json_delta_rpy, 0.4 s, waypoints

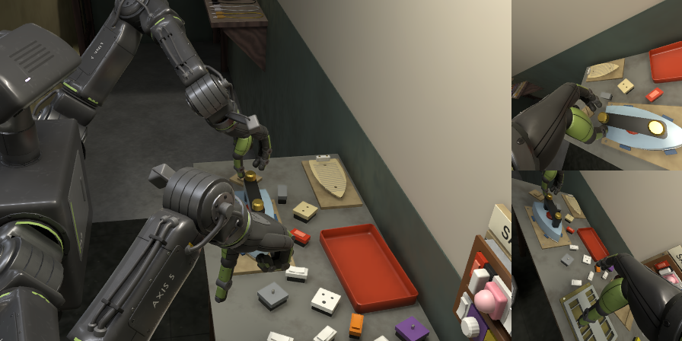R 376 -274 213, 0 1 -100, 82 57 0, 96, tips 15 -12 123, 23 106 124, 6 106 125, -10 40 66, -21 39 60. L 437 115 142, -1 -1 -100, -80 -59 1, 36, tips 15 -21 125, 24 -73 126, 6 -72 125, -10 -40 64, -22 -40 57. Base. Camera 271 -856 782, 15 82 -55, 99 -16 3

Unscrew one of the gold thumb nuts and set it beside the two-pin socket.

{"right": {"position": {"x": -0.1, "y": -0.3, "z": 0.0}, "thumb": {"thumb_x": -0.1, "thumb_y": 0.3, "thumb_z": 0.1}, "index": {"index_x": 0.1, "index_y": 0.1, "index_z": 0.0}, "middle": {"middle_x": -0.4, "middle_y": 0.0, "middle_z": 0.0}, "ring": {"ring_x": -0.1, "ring_y": -0.1, "ring_z": 0.3}, "little": {"little_x": -0.2, "little_y": 0.1, "little_z": 0.4}}, "left": {"position": {"x": -0.5, "y": -0.5, "z": -0.7}, "rotation": {"roll": -0.4, "pitch": -0.4, "yaw": -45.5}, "thumb": {"thumb_x": 0.1, "thumb_y": -0.1, "thumb_z": 0.0}, "index": {"index_x": 0.0, "index_y": -0.6, "index_z": 0.2}, "middle": {"middle_x": 0.0, "middle_y": -0.1, "middle_z": 0.0}, "ring": {"ring_x": 0.0, "ring_y": 0.0, "ring_z": 2.0}, "little": {"little_x": 0.0, "little_y": 0.0, "little_z": 2.0}}, "base": {"forward": -0.1, "left": 0.1, "turn_left": 0.0}}
